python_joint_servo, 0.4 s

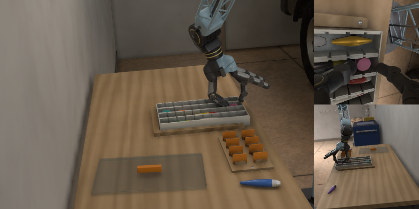R joints -24 84 -46 123 -92 -55 -67, 398 -133 52, -31 13 -94, -87 36 34, 35, tips 0 -30 176, 30 125 157, 0 28 178, -30 125 157. Torso joints 808. Camera 1319 1208 723, -39 -84 -38, -89 45 -7
arm.servo_j([-0.414, 1.462, -0.796, 2.139, -1.610, -0.963, -1.174])
arm.gripper.move(0.035)
arm.move_thumb(0.000, -0.030, 0.176)
arm.move_index(0.030, 0.125, 0.157)
arm.move_middle(0.000, 0.028, 0.178)
arm.move_ring(-0.030, 0.125, 0.157)
torso.move(0.808)

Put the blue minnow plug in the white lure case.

arm.servo_j([-0.457, 1.393, -0.827, 2.186, -1.647, -0.970, -1.126])
arm.gripper.move(0.037)
arm.move_index(0.030, 0.125, 0.156)
arm.move_middle(0.000, 0.029, 0.178)
arm.move_ring(-0.030, 0.124, 0.157)
